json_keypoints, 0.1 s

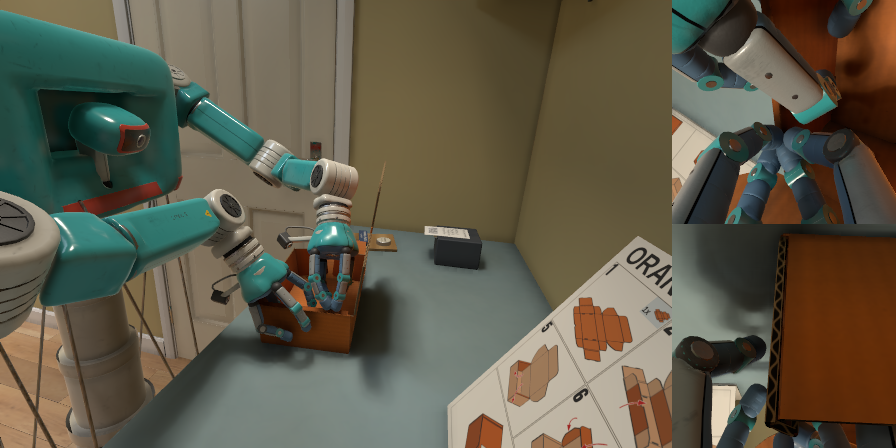R 466 -62 47, 61 2 -79, 54 72 43, 36, tips 0 -25 123, 25 0 123, 0 25 123, -25 0 123. L 520 -51 87, 12 -59 -80, -66 56 -51, 4, tips 0 9 123, 10 0 125, 0 -9 127, -2 0 125. Base. Camera 605 -529 373, -16 94 -30, 98 18 2
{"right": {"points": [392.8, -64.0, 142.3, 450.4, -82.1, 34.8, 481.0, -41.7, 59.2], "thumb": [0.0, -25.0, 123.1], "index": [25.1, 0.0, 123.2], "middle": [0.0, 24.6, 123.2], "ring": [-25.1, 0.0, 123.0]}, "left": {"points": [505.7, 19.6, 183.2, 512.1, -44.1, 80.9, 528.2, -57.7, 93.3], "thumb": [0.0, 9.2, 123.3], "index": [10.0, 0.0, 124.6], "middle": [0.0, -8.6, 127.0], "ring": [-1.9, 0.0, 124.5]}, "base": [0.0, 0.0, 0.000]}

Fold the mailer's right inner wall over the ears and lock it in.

{"right": {"points": [394.5, -64.4, 141.4, 451.8, -82.5, 33.8, 482.6, -41.9, 58.2], "thumb": [0.0, -25.1, 123.1], "index": [25.4, 0.0, 123.3], "middle": [0.0, 24.9, 123.3], "ring": [-25.5, 0.0, 123.7]}, "left": {"points": [504.6, 14.5, 180.8, 510.9, -47.4, 77.7, 524.2, -58.9, 87.3], "thumb": [0.0, 5.2, 120.5], "index": [-1.3, 0.0, 120.1], "middle": [0.0, 1.4, 122.1], "ring": [3.1, 0.0, 121.5]}}
